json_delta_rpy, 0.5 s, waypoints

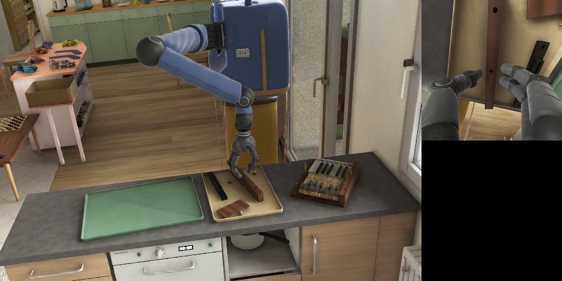R 637 -114 74, 2 -5 -100, 36 -93 5, 35, tips 0 -29 176, 15 28 178, -15 28 178. Base. Camera 2379 -223 1131, -89 -1 -45, 3 100 -8

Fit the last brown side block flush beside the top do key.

{"arm": {"position": {"x": 2.0, "y": -0.1, "z": -20.0}, "rotation": {"roll": 0.2, "pitch": 0.0, "yaw": -0.3}, "thumb": {"thumb_x": 0.0, "thumb_y": -0.1, "thumb_z": 0.0}, "index": {"index_x": 0.0, "index_y": 0.3, "index_z": 0.0}, "middle": {"middle_x": 0.0, "middle_y": -0.3, "middle_z": 0.1}}}
